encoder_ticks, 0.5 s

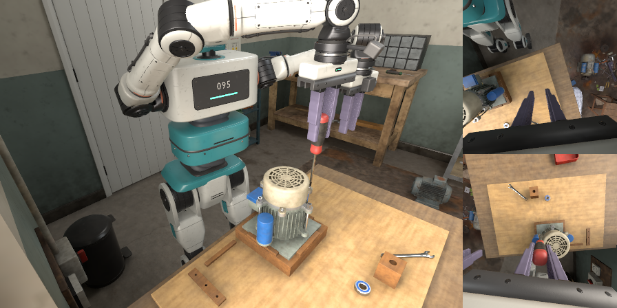R joints 128 -7 -109 58 -46 93 62, 463 63 335, 0 0 -100, -6 -100 0, 29. L joints 120 61 -100 110 110 -101 50, 400 289 269, 0 0 -100, 0 100 0, 30. Torso joints 389. Base. Camera 808 -420 597, -73 49 -49, 57 82 -2
3503,1972,806,2706,1519,3101,2755,29,3416,2738,915,3302,3297,900,2616,30,389,0,0,2048

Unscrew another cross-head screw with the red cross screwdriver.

3546,1959,724,2718,1602,3061,3278,0,3417,2738,915,3301,3297,900,2616,30,389,0,0,2048
